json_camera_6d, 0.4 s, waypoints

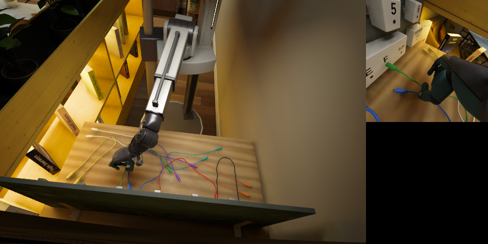R -275 220 832, -11 79 60, -99 -11 -4, 8, tips 18 28 104, 18 67 106, 6 36 87, -9 31 79, -18 32 70. Base. Camera 899, 9 -58 -81
{"arm": {"position": [-0.275, 0.220, 0.832], "rotation": [-0.034, 0.601, -0.799, -0.993, -0.111, -0.042], "gripper": 0.008, "thumb": [0.018, 0.028, 0.104], "index": [0.018, 0.067, 0.106], "middle": [0.006, 0.036, 0.087], "ring": [-0.009, 0.031, 0.079], "little": [-0.018, 0.032, 0.070]}, "base": [0.000, 0.000, 0.000]}

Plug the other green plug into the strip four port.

{"arm": {"position": [-0.279, 0.256, 0.859], "rotation": [-0.034, 0.601, -0.799, -0.993, -0.111, -0.042], "gripper": 0.008, "thumb": [0.018, 0.028, 0.104], "index": [0.018, 0.068, 0.105], "middle": [0.007, 0.036, 0.086], "ring": [-0.009, 0.031, 0.078], "little": [-0.018, 0.032, 0.070]}, "base": [0.000, 0.000, 0.000]}
